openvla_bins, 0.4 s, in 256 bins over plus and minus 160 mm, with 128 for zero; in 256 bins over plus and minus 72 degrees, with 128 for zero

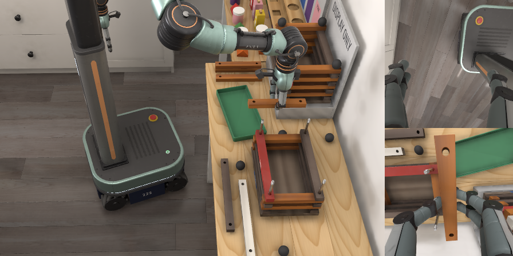R 264 -82 1411, -2 63 78, -3 -78 63, 17, tips 0 -17 145, 12 17 147, -12 17 146. L -402 -416 2117, -1 64 77, 35 72 -59, 126, tips 0 75 145, 12 -74 147, -12 -74 147. Base. Camera 2044, 1 -64 -77

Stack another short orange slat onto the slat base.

133 133 124 128 128 128 6 128 128 128 128 128 128 128 128 128 128 128 128 128 128 128 255 128 128 128 128 128 128 128 128 128 128 128 128
